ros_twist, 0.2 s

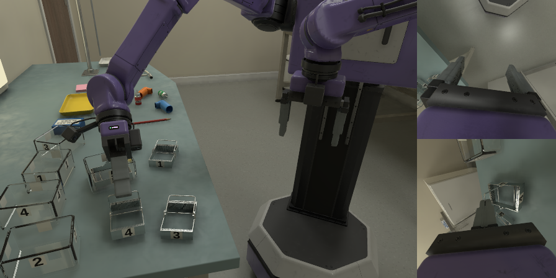R 667 -351 81, 56 49 -67, -51 -43 -75, 1. L 420 -60 146, 0 0 -100, 0 100 0, 94. Camera 1010 -24 431, -80 -36 -47, -41 91 0

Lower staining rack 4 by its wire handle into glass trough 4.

right_twist: {linear: {x: -0.006, y: -0.006, z: 0.029}, angular: {x: 0.08, y: -0.11, z: 0.00}}
right_gripper: {position: 0.000}
left_twist: {linear: {x: 0.000, y: 0.000, z: 0.000}, angular: {x: 0.00, y: 0.00, z: 0.00}}
left_gripper: {position: 0.094}
